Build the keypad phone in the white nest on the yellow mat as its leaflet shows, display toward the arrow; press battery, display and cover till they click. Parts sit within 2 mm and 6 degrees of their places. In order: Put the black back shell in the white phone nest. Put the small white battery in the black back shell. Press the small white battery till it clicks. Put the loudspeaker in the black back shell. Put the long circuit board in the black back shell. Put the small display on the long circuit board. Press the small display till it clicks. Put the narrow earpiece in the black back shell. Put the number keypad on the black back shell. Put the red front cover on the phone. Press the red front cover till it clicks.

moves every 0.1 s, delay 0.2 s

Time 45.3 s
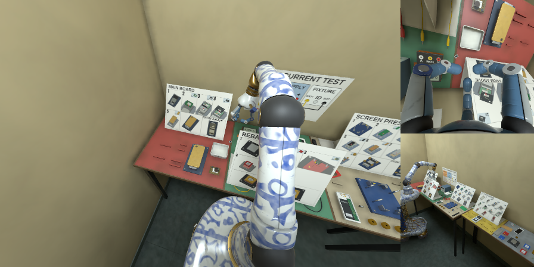C550 R551630379475595484416487553024t500480633i518510632m483510632e549557310

R497561504501498501500
R498557503
R498549502e498519513
R499539500501500500500e497515510
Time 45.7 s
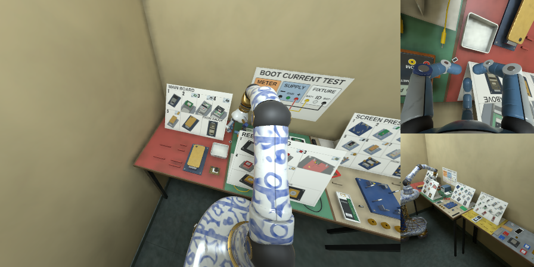C550 R549657381474595483414485549024t500480633i518510632m483510632e549567317

R500526500
R501515500
R500507500
hold
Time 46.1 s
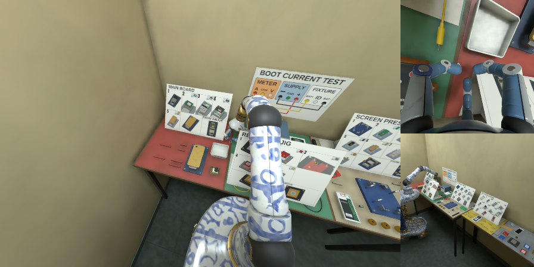C550 R549672382474595483414485548024t500480633i518510632m483510632e549574322

hold
hold
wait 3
R505504502
R509509505500499501500
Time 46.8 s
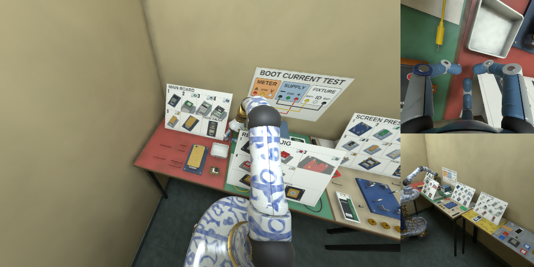C550 R548673382474595483414485548024t500480633i518510632m483510632e549575323

R510511507
R509510505501499500500
R505505502501499500500
R502501501
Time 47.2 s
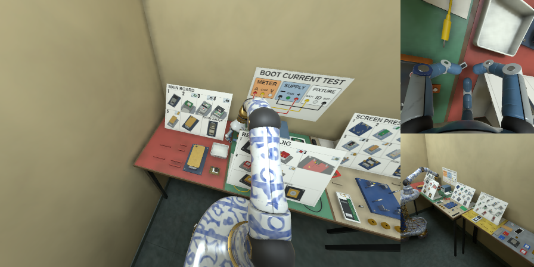C550 R552677384474595483413484547024t500480633i518510632m483510632e551579325

hold
hold
hold
R496504497500503500500
R493509494500506500500
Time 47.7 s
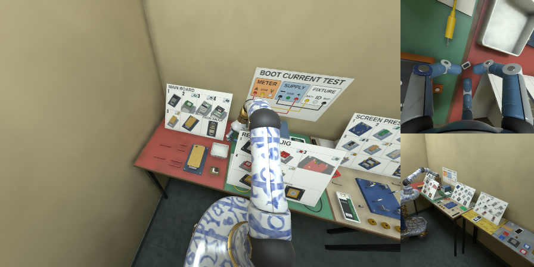C550 R553677385474595484413484547024t500480633i518510632m483510632e552580325

R494510495500506500500
R496509497500504500500
R498507498500502500500
R500505499
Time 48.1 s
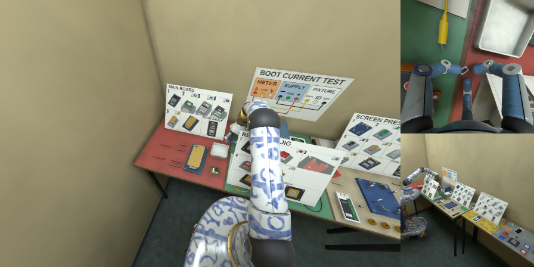C550 R551680383473595485416484552024t500480633i518510632m483510632e551579325

hold
R500502500
Rm499499500
R500501500
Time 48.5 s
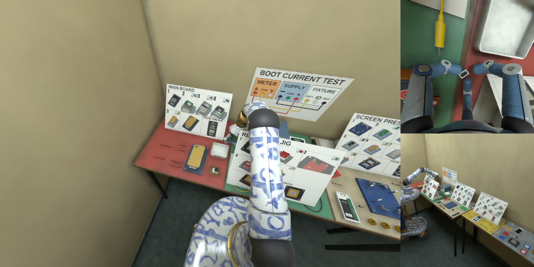C550 R550682383473595486417484554024t500480632i518510632m483510632e551579325

Rm499499501
Rt500499501
hold
Rt500499502m498499501
Rt500502501i498499500m501498500
R500500499t500504500i496498500m504497500
R500499499t500504500
R499499499500499500500t500504500i496498500m504498500
Rt500504500i496498500m504498500
R500499500t500499500i496498500m501500500
